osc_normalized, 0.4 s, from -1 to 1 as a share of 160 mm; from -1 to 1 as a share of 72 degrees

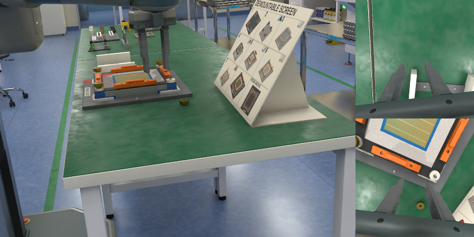R 458 -141 101, 0 0 -100, 97 26 0, 52. L 478 455 129, 0 -1 -100, 23 -97 1, 46. Base. Camera 299 -1424 385, 15 93 -33, 98 -19 -7

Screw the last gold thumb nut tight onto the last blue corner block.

[0.275, -0.401, -0.107, 0.000, 0.006, 0.364, 0.19, 0.000, 0.000, 0.000, 0.000, 0.000, 0.000, 0.28, 0.000, 0.000, 0.000]
